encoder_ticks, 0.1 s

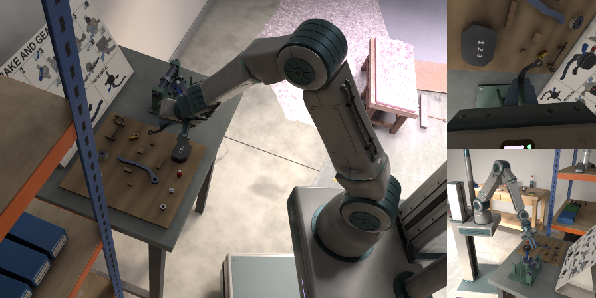R joints 27 33 -10 117 122 2 -67, 516 -330 931, 39 -34 -85, 92 10 38, 11. Torso joints 555. Base. Camera 512 424 1861, -14 -58 -80, -99 4 14
2352,2425,1938,3377,3440,2067,1285,11,555,0,0,2048

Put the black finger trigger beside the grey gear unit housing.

2551,2422,2154,3351,3384,1966,1260,0,554,0,0,2048
